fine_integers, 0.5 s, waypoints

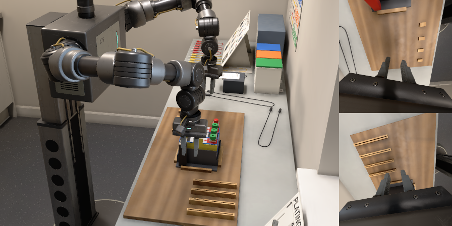R 515 -246 191, 0 0 -100, -100 -10 0, 30. L 473 255 188, 0 0 -100, -97 23 0, 30. Base. Camera 798 -1446 1009, -25 84 -48, 96 28 -1
51481,-24562,19094,-23279,21079,-14,2961,47340,25485,18830,19410,-24650,20,2965,0,0,0

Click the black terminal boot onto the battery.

52293,-26227,18847,-23279,21075,-10,2961,47356,25550,18790,19407,-24646,24,2965,0,0,4
